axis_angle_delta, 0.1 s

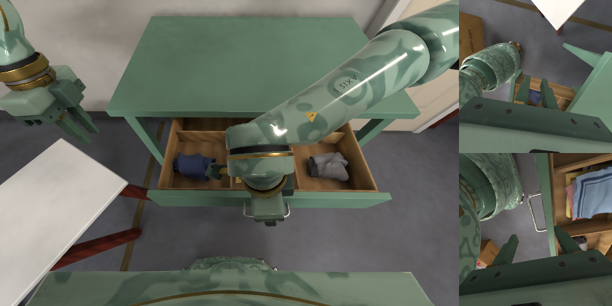R 311 -85 802, -5 -24 -97, 100 -1 -5, 74. L 438 306 880, -14 -7 -99, 99 0 -14, 21. Base. Head 0 60. Camera 213 0 1185, 50 0 -87, 0 -100 0

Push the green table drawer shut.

right position: -0.8 0.7 -1.8; rotation: -0.72 -0.69 0.00 1.4; gripper: 7.0
left position: 0.0 0.0 0.0; rotation: -0.82 -0.01 -0.57 0.2
base: 0.0 0.0 0.0
